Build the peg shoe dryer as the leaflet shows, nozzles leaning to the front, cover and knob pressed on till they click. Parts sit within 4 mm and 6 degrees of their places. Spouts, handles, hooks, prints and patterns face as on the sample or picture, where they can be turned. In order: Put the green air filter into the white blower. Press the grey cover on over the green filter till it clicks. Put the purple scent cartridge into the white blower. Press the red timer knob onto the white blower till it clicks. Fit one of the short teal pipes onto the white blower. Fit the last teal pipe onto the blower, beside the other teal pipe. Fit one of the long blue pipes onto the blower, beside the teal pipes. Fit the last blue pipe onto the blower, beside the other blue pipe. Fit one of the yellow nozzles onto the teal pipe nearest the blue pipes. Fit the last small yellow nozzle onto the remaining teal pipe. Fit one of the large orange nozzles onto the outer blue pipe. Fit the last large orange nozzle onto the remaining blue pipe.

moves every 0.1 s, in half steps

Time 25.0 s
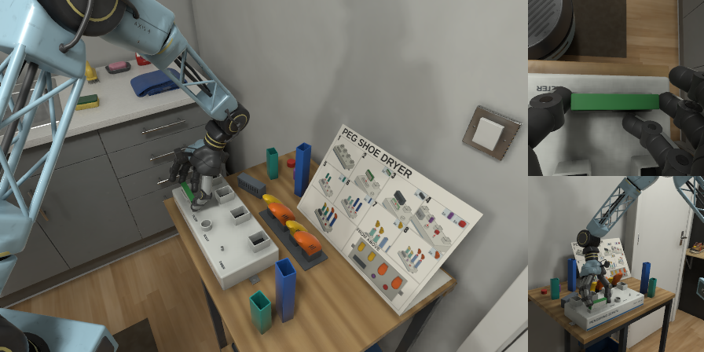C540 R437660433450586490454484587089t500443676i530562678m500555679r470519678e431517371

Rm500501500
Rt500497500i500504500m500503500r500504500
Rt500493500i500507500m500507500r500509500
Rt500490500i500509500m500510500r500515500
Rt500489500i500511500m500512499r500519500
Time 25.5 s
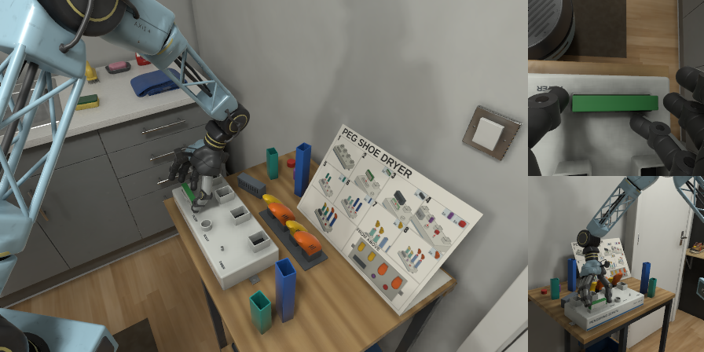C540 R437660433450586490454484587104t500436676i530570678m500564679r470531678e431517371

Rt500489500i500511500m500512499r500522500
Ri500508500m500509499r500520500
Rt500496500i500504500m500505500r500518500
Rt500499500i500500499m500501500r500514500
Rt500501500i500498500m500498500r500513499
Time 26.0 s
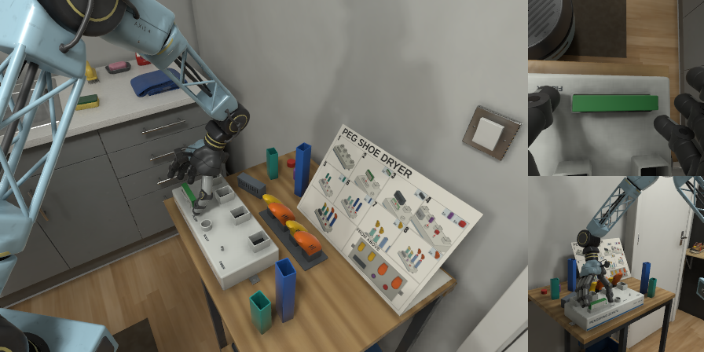C540 R437660433450586490454484587122t500429676i530579678m500574678r470558679e431517371

Rt500501500i500497500m500497500r500512499
Rm500497500
Ri500497500m500497500
Ri500497500m500497500
Ri500497500m500497500
Ri500497500
R500498498r500497500
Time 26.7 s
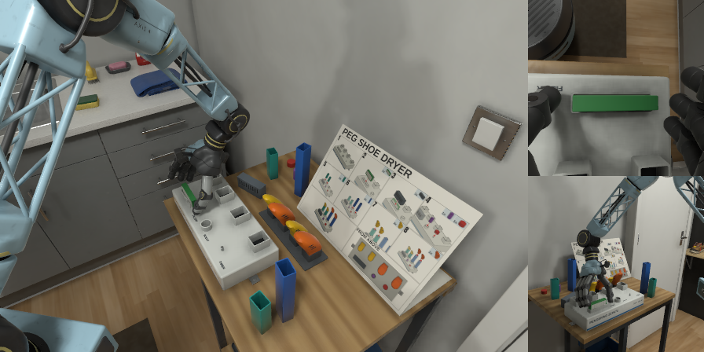C540 R437660433450586490454484587115t500430676i530573678m500568678r470568678e431517371

R508482501t500504500i500495500m500496500r500494500
R518462505500502498500t500507500i500493500m500492500r500491500e496494494
R527450508500514494500t500510500i500490500m500490500r500489500
R531448512501526488500t500509500i500489500m500489500r500488500
R537450515501534486500t500507500i500488500m500488500r500488500
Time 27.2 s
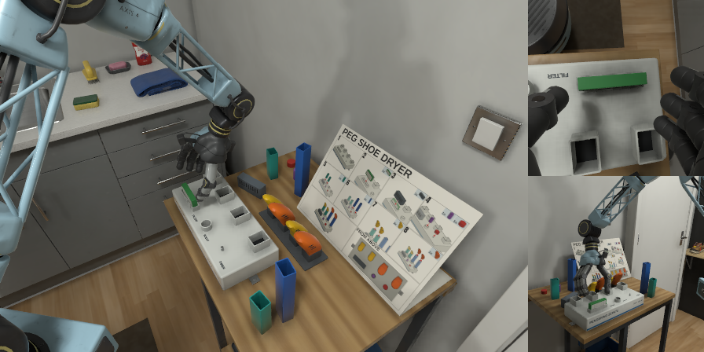C540 R444649435454589496465485593095t500439676i530561678m500557678r470554678e428512366

R541452519501534484500t500506500i500488500m500488500r500488500
R544458525499536484500t500506500i500488500m500488500r500488500
R548462528497536484500t500507500i500489500m500488500r500488500
R550466532497536484500t500508500i500489500m500488500r500488500
R552472534497536484500t500509500i500488500m500488500r500495500
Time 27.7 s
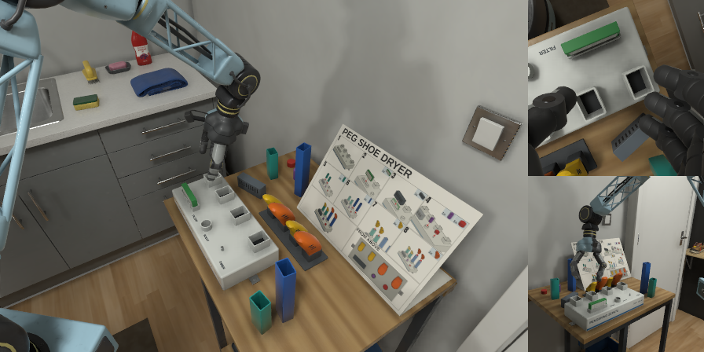C540 R458639443467594508496490599068t500447676i530544678m500539678r470537678e423507361

R552478534495536484500t500511500i500488500m500495500r500495500
R554484534495534484500t500512500i500490500m500495500r500497500
R553494536493534483500t500512500i500496500
R553504536493536483500t500501500i500500501m500499500r500500501
R551520538493536485500t500505499i500496500m500496500r500496500
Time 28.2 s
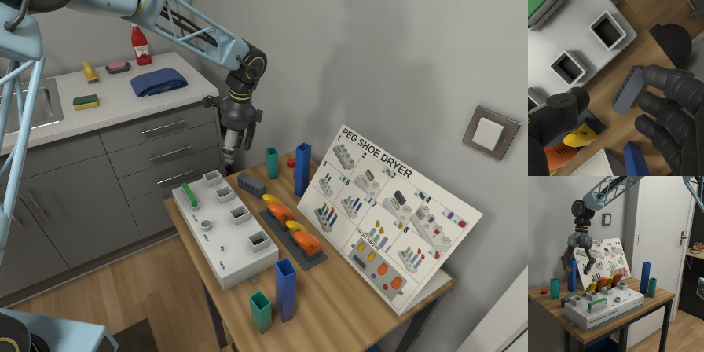C540 R473637453484598510528495596050t500459676i530535678m500533678r470534678e419510367

R548534534491536485500t500502500i500499500m500499500r500499500
R538548527491536485500t500505500i500498500
R525558520491534487500t500505500m500501500e485552563
R513562511491532489500t500508498i500495499m500497499r500496499e483552561
R507560509491530489500t500501500i500499500m500501500r500501500e486550553
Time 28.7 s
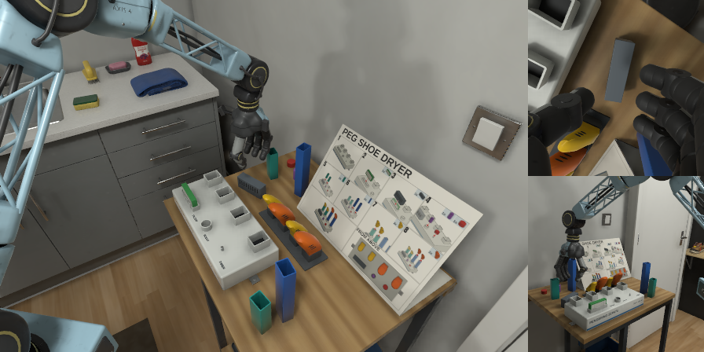C540 R481650459496600504556499583041t500466675i530531678m500531678r470531678e416521382

R504550504491526491500t500500501i500501500r500501500
R500538500492518493500t500499501i500502500
R496520498496510496500
hold
hold
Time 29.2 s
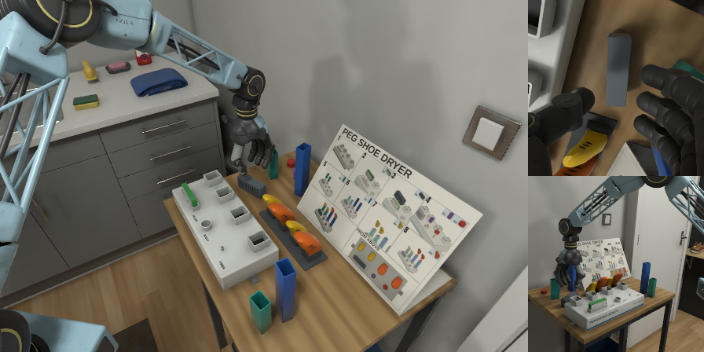C540 R482657460500600500566500575044t500465676i530532678m500532678r470532678e413527388

R498500500
R498504500
R496520502
R494538504
R494556504500498500500
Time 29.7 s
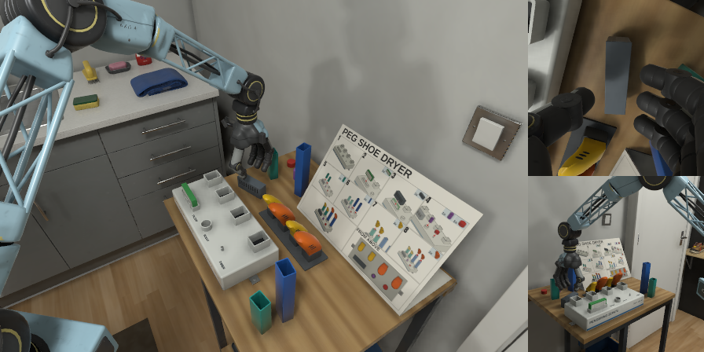C540 R481663461500600500565500576044t500465676i530532678m500532678r470532678e413529390

R496560502
R498558500502500498500
R498552500
R496540498
R498528496
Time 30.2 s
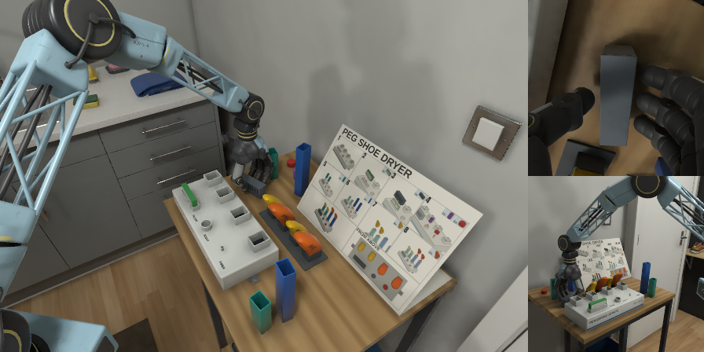C540 R481676461500600500565500576044t500465676i530532678m500532678r470532678e416536394

R498514498
hold
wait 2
Rt500504500i500497500m500497500r500497500
Rt500507500i500493500m500493500r500494500
Rt500510500i500490500m500490500r500490500
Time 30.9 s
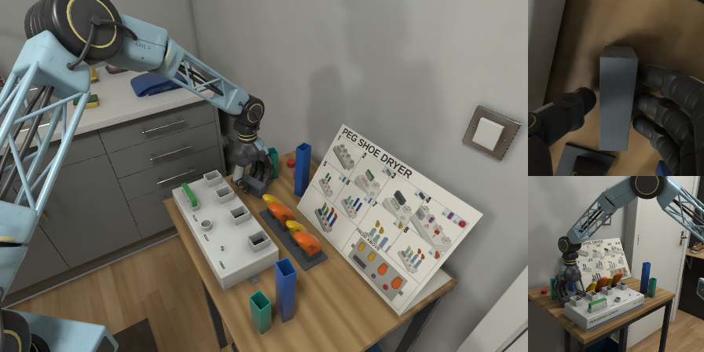C540 R481677461500600500565499576039t500468676i530530678m500530678r470530678e416537395

Rt500511500i500489500m500489500r500489500
Rt500505499i500498500m500498500r500498500
Rt500517493i500493497m500493497r500493497
Rt500532484i500485494m500485494r500486494
Rt500540478i500478491m500478491r500479492
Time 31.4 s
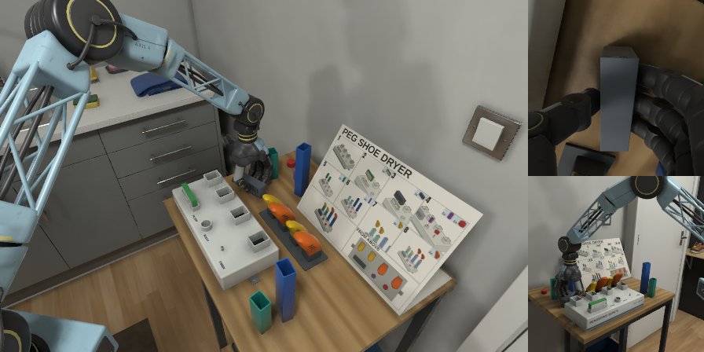C540 R481677461500600500565500576025t500476675i530524678m500524678r470524677e416537395

Rt500538479
Ri500477491m500477491r500478492
Rt500537480
hold
hold
R498484498
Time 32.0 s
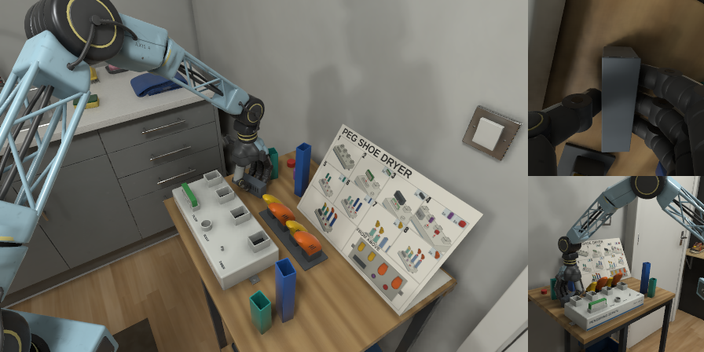C540 R481677461500600500565500576024t500477674i530524678m500524678r470524677e416537395

R498466498500502500500
R492444495500506502500
R486430493498508504500
R471420482498512504500
R456416473498514504500e466452467
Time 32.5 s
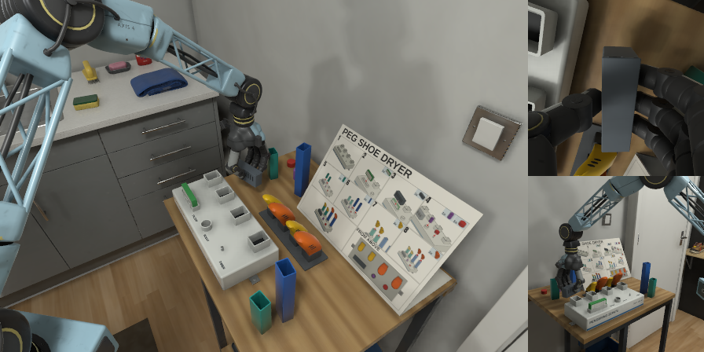C540 R477660458498600500570502571024t500477674i530524678m500524678r470524677e413528389

R441422461498514504500
R429434452496514504500
R420450446496514506500
R412464443498514506500
R410478441498516506500
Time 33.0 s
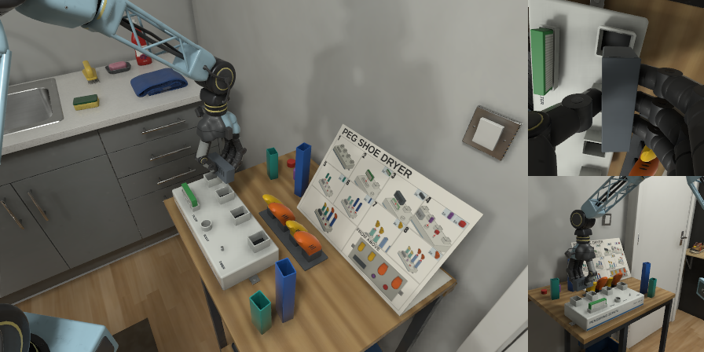C540 R458646445494600499579506561024t500477674i530524678m500524678r470524677e400512375

R410486441496516504500
R418496446496512504500
R425506452498510504500
R445514464498510504500
R462516475498508504500
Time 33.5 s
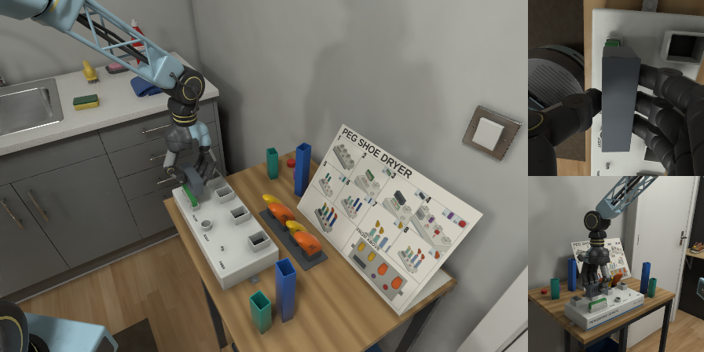C540 R439646433490599498585510552024t500477674i530524678m500524678r470524677e391504364

R481514487
R492506493
Rt500536481m500476491r500477491
hold
R496500500
R494508504504500494500
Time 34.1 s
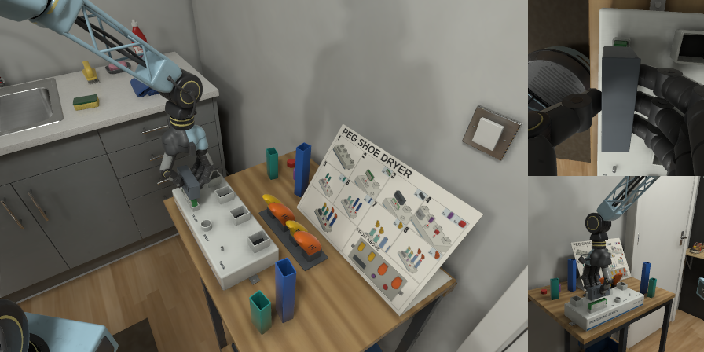C540 R438648432490599498585510551024t500477674i530524678m500524678r470524677e391503364

R489514507507502488500
R490520503
R496526500502502496500
R502532498e504518526
R500532498
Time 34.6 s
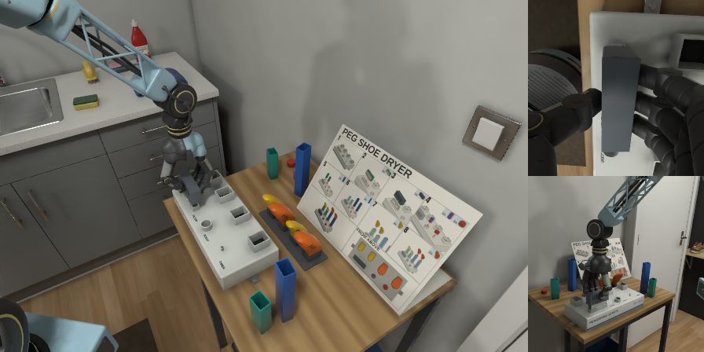C540 R437655433494600500586505550024t500477674i530524678m500524678r470524677e389505366

R494526498
R496518498
R496510498
R494504500
R492500499
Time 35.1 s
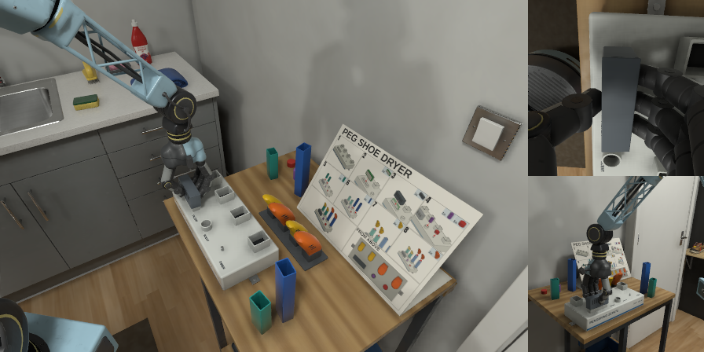C540 R437658433495600501586504550024t500477674i530524678m500524678r470524677e389507368

R492500499502500498500
R492502499502500494500
R490504499503500492500
R490508499503500490500
R492510497503500488500
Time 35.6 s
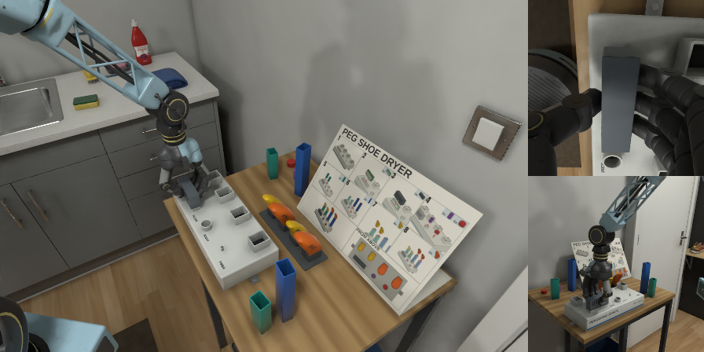C540 R436659433501600502587498550024t500477674i530524678m500524678r470524677e385506368

R494512498503500490500
R496512498502500494500
hold
R498502498500500498500
hold
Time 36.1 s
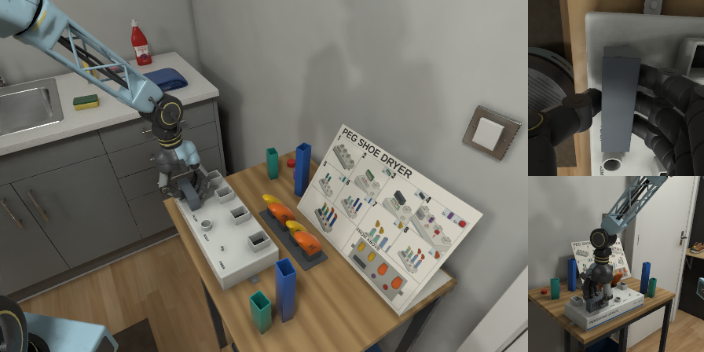C540 R435661433505600503586494550024t500477674i530524678m500524678r470524677e382507368

hold
R498508498
R498516498t500536482i500476490
R498520500
R498518498
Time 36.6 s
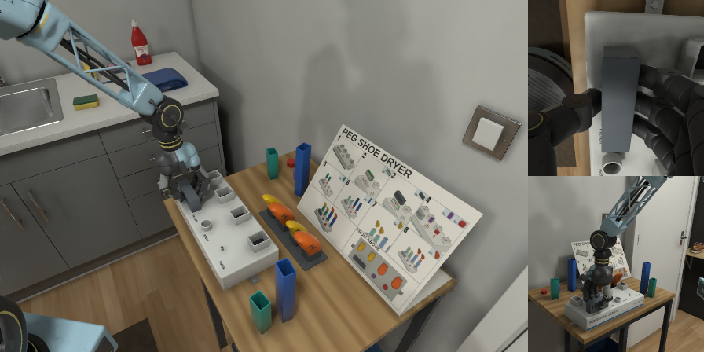C540 R436662433505600503586494550024t500477674i530524677m500524678r470524677e383508369

R496524498
R496530498t500538480i500478492m500478492r500479493
R496530498
hold
hold
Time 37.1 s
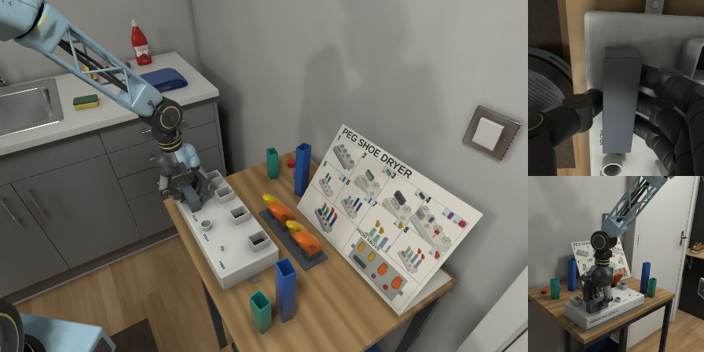C540 R435663433506600504586493550024t500478674i530525677m500525678r470525677e383508370

R498520500
R498512500
R498502500
R498494500
R498494500
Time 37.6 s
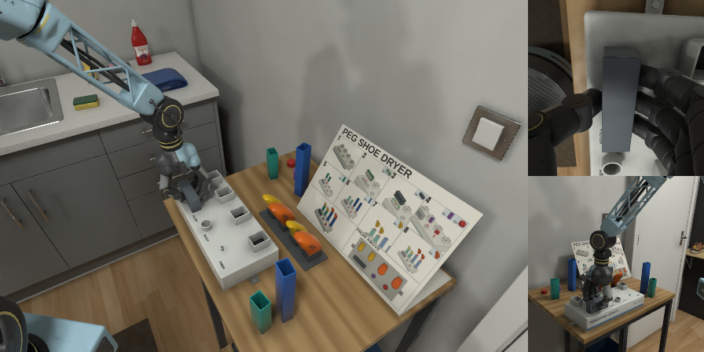C540 R436662433505600503586494550024t500477674i530524677m500524678r470524677e383508369

R496494498
hold
hold
R498498500t500520492i500488497m500488497r500489497
R498502500t500501500i500499500m500499500r500499500
